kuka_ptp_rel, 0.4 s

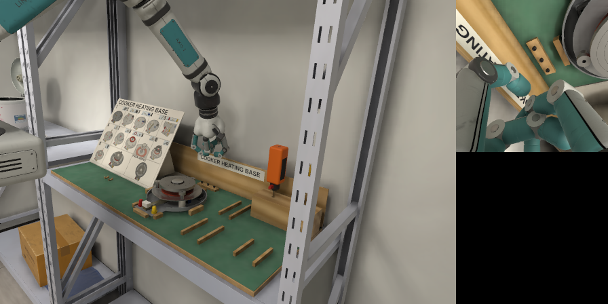R joints 10 39 96 15 30 -118, 690 -74 156, 29 9 -95, -11 99 6, 17, tips 0 -16 133, -14 5 111, 10 13 133, -10 13 133, 21 7 87. Torso joints 839. Base. Camera -56 -703 451, 77 58 -28, 62 -78 6

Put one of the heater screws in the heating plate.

PTP_REL {A1 -0.92, A2 11.20, A3 -5.88, A4 2.82, A5 -5.28, A6 -2.36}
GRIP(16.3)
